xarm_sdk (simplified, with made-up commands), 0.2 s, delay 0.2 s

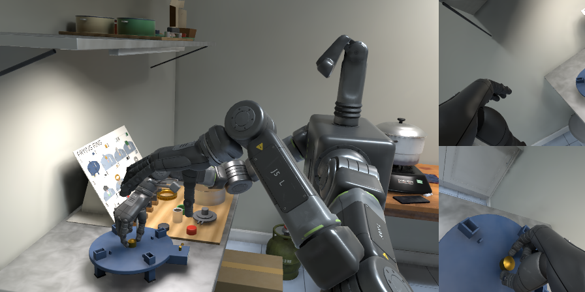R 551 61 935, 0 0 -100, 50 86 0, 17, tips 15 25 124, 16 68 125, 6 45 70, -10 41 62, -22 40 56. L 372 364 1222, 30 0 -95, -95 0 -30, 96, tips 15 12 123, 21 -106 124, 4 -106 125, -13 -107 122, -28 -104 102. Base. Camera 182 963 1510, 13 -95 -28, -99 -16 5
right.set_servo_cartesian([550.9, 61.1, 935.0, 179.8, 0.0, 149.7])
right.set_gripper_position(146)
right.move_thumb(15.5, 24.8, 124.2)
right.move_index(16.4, 67.5, 125.2)
right.move_middle(6.4, 45.0, 69.8)
right.move_ring(-9.6, 41.3, 62.3)
right.move_little(-21.8, 40.4, 56.0)
left.set_servo_cartesian([371.7, 363.7, 1222.5, -162.6, 0.0, -90.1])
left.set_gripper_position(850)
left.move_thumb(15.0, 12.0, 123.1)
left.move_index(21.1, -105.7, 124.2)
left.move_middle(4.0, -106.2, 125.3)
left.move_ring(-12.6, -106.9, 121.5)
left.move_little(-28.1, -104.4, 102.2)
base.move(0.0, 0.0, 0.0)

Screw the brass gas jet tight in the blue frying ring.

right.set_servo_cartesian([551.2, 60.8, 934.9, 179.8, 0.0, 149.7])
right.set_gripper_position(0)
right.move_thumb(4.2, 37.8, 124.3)
right.move_index(28.9, 55.5, 123.9)
right.move_ring(-9.6, 41.2, 62.0)
right.move_little(-21.7, 40.4, 56.1)
left.set_servo_cartesian([372.0, 363.6, 1222.4, -162.6, 0.0, -90.1])
